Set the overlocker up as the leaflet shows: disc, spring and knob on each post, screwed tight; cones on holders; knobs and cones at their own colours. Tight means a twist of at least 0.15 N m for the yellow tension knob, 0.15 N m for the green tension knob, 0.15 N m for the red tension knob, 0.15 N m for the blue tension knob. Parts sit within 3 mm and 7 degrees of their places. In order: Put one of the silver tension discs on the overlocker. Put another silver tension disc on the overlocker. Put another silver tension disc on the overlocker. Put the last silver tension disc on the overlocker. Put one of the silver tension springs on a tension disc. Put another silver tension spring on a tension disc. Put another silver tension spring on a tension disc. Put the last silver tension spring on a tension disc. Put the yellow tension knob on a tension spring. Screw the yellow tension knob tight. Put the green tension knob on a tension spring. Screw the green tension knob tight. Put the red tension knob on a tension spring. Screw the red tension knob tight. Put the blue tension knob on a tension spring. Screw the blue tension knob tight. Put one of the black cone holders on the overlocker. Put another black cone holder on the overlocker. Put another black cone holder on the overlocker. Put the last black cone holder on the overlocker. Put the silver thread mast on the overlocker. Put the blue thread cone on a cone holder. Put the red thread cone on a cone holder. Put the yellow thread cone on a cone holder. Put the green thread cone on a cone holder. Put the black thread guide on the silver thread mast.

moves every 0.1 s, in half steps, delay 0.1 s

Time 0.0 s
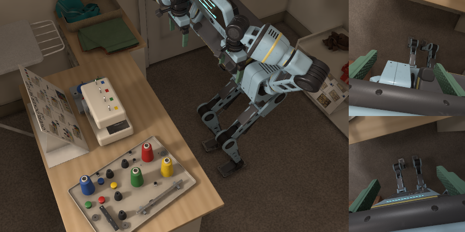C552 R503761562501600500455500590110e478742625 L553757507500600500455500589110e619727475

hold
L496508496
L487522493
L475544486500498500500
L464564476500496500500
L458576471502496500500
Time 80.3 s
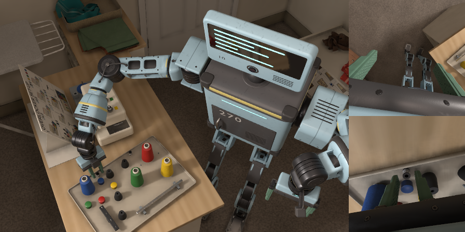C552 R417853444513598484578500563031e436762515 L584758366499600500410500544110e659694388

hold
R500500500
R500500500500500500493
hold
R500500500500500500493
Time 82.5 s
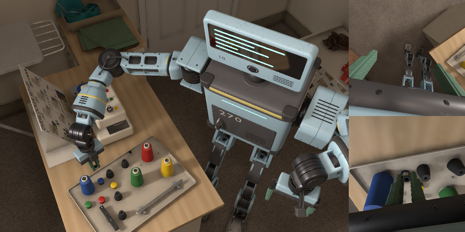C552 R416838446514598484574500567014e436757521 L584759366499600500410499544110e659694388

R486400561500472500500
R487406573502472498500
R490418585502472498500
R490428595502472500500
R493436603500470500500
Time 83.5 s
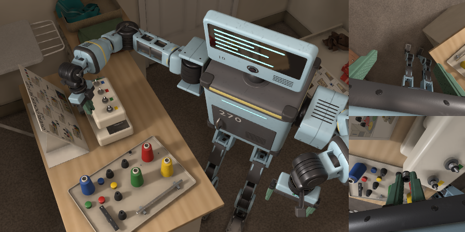C552 R412797492520598493531501595014e451750555 L584758366499600500410499544110e659694388

R518484613500472498500
R519492603500474500500e556478552
R517500579502482500500e547466539
R514504553502488500500
R508504526
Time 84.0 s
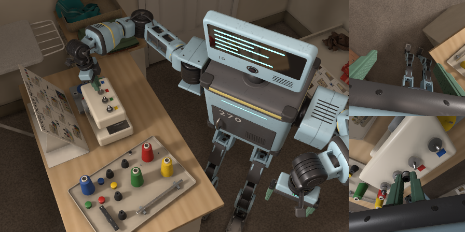C552 R417794520521598498508500600014e465746569 L584759366500600500410500544110e659695388

hold
hold
hold
R500506500
R498512500
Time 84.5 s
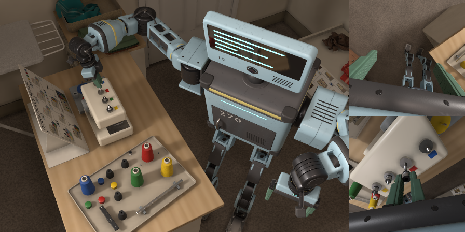C552 R418795523521598499506500600014e467745571 L584759366499600500410499544110e659695388

R498514500
R500512500
R500510500
R500508500
hold
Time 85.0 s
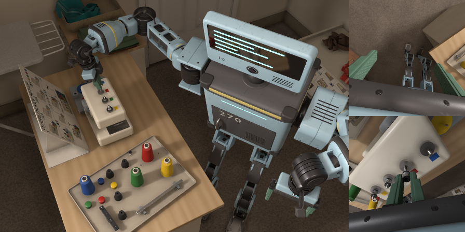C552 R418798523521598499506500600014e467745571 L584759366499600500410500544110e659695388

hold
hold
R500514500
R500526500
R500528500
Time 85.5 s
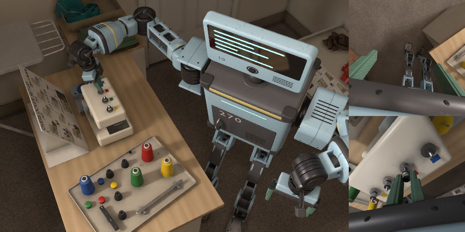C552 R418800523521598499506500600014e467745571 L584759366499600500410499544110e659695388

R500520500
R500510500
hold
hold
R500500500500500500514
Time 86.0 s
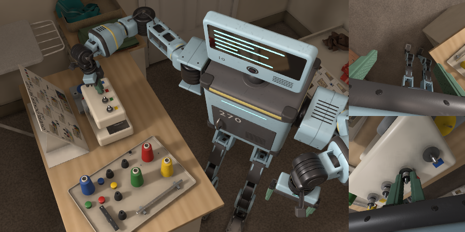C552 R418804523521598499506500600014e467745571 L584759366499600500410500544110e659695388

R500500500500500500509
hold
hold
hold
hold
R500474500
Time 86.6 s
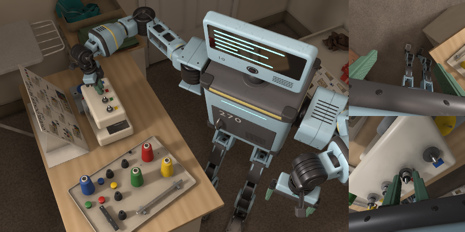C552 R418804523521598499506500600023e467745571 L584759366499600500410500544110e659695388

R502448496
R515440481500506500500e500498500
R529446458500512502507e500496500
R545466429500520506500
R560492408502528506500
